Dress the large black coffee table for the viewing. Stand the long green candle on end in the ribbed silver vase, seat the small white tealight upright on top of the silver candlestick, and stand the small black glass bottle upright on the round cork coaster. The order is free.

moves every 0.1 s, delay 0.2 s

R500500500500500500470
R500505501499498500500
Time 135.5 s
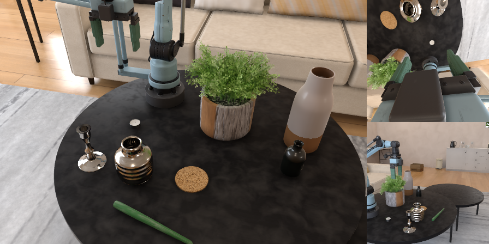C539 R457598447500600500403500526094

R500514504499495499500
R500522506497490498500
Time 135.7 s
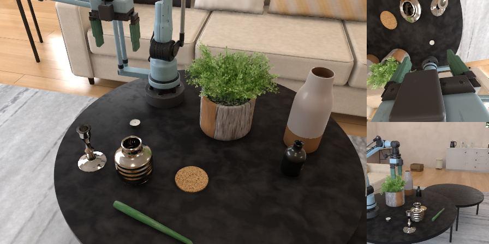C539 R457598447500600500403500526094

R499528507496486498500
R499531508495483498500
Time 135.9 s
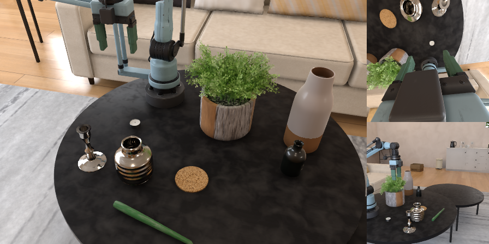C539 R457603449501600498402502519064

R500532509495482498500
R500532509495481497500
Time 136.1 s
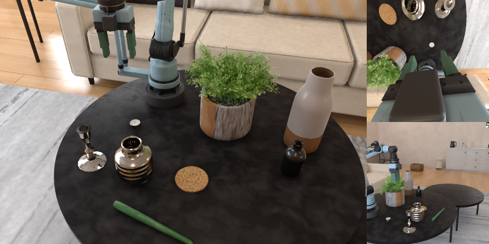C539 R457607450503600496401503510064

R500533509495481497500
R500533509495481497500
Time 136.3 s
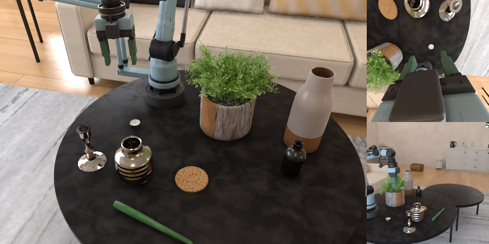C539 R457614452505600492400505497064

R500533509495482498500
R500533509495481498500
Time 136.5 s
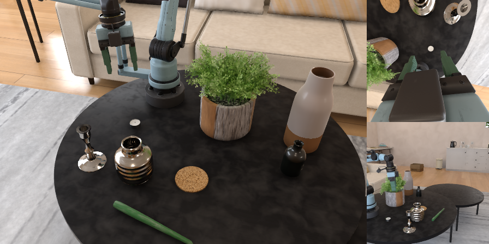C539 R457621454509599490402507484064

R500533509495481497500
R499533509495481497500
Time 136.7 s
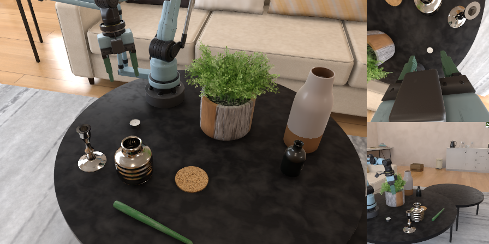C539 R457628455512599487405507471064

R500533509495481497500
R500532509495482498500
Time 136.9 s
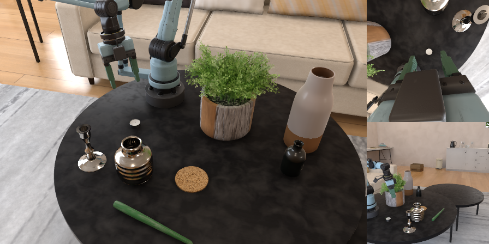C539 R457634457516598486410508458064

R500532510495482498500
R500533510495481498500
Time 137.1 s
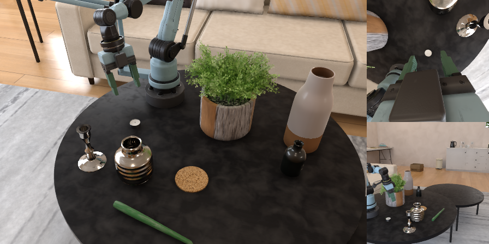C539 R457641459520597484416508446064

R500533510495481497500
R500533510495481497500
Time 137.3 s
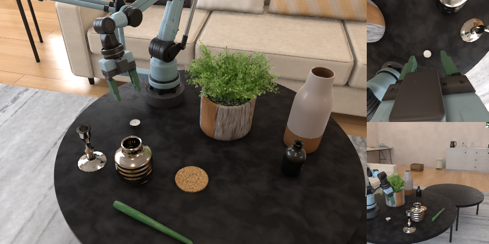C539 R457648461523596483424507436064

R500533510495481497500
R500532510495481498500
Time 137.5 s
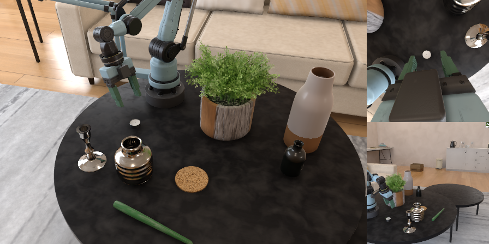C539 R457655463528595483433506426064

R500531510495482498500
R500528509496484498500
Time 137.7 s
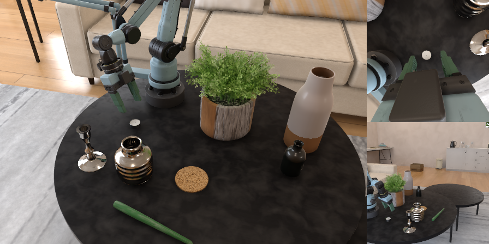C539 R457662465532593484444504417064

R500522507497487498500
R500514505498492499500
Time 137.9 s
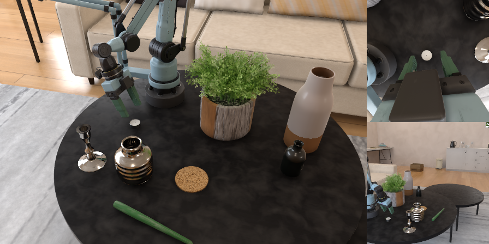C539 R457668467535592484455502411064

R499507502499496500500
hold
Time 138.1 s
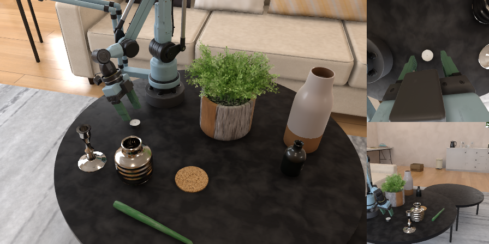C539 R457672468538591485463501407064

hold
R501501500
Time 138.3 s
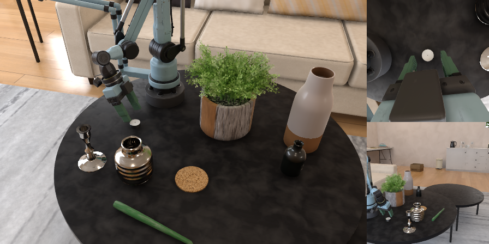C539 R457673469538591486465500407064

R502508501
R503516501
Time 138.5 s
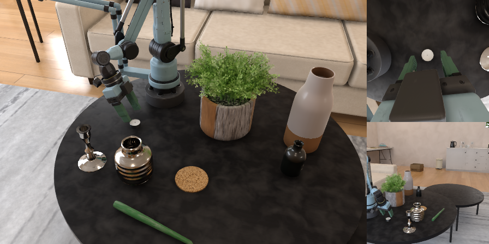C539 R457673469538591486465500406064

R503520500
R504520499500500500460
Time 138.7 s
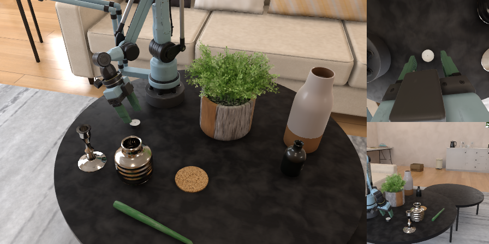C539 R457676469538591486465500406064

R503516499500500500460
R502512499500500500460
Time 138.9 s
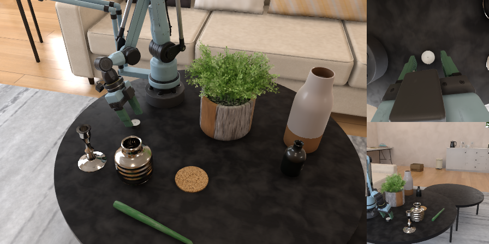C539 R458679469538591486465500406064

R501506499500500500460
R500502500500500500460
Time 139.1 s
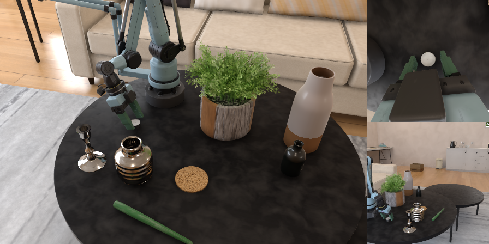C539 R459683469538591486465500406054

R500500500500500500490
R500500500500500500490
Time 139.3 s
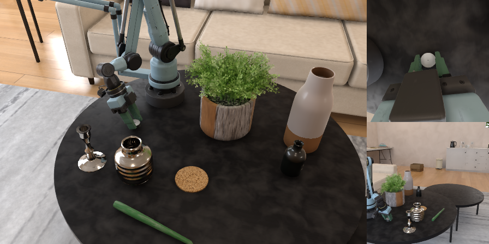C539 R459683468538591486465500406037

R500500500500500500490
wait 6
R500489500
R500477500
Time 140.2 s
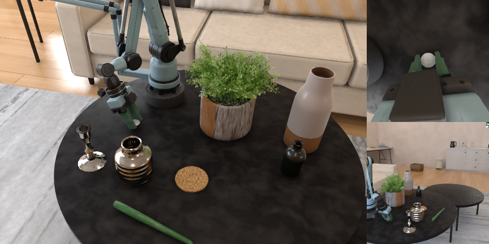C539 R459683468538591486465500406036

R500471500
R500472500
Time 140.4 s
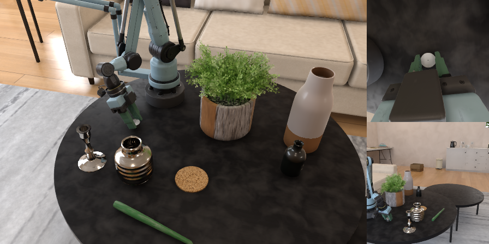C539 R459682468538591486465500406036

R500482500
hold
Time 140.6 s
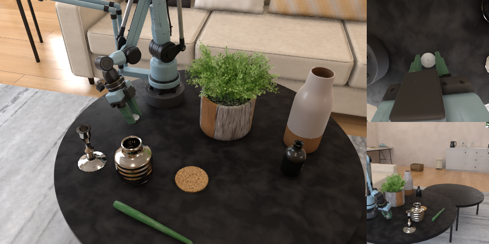C539 R459675468538591486465500406036

hold
hold
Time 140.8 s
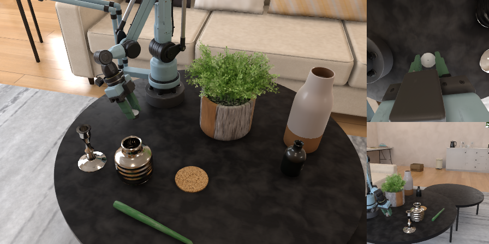C539 R459672469538591486465500406036

R496493493500501500500
R491485485500502500500
